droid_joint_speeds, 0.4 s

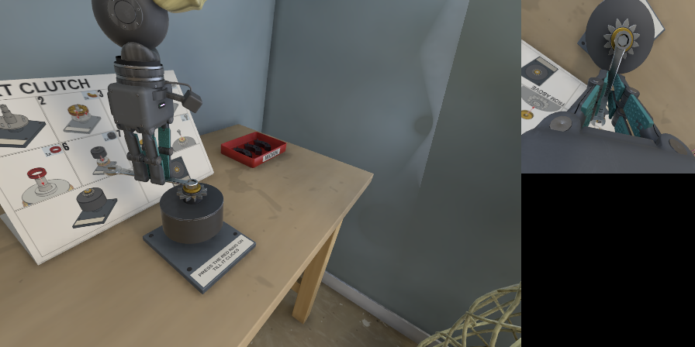R joints 127 13 6 76 -16 -52 24, 901 -318 149, 1 1 -100, 36 93 1, 13. Torso joints 670. Camera 804 76 375, -20 -84 -50, -98 18 10

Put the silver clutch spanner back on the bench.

[0.00, 0.01, -0.01, 0.01, 0.02, 0.01, 0.03, 1.00, 0.000]
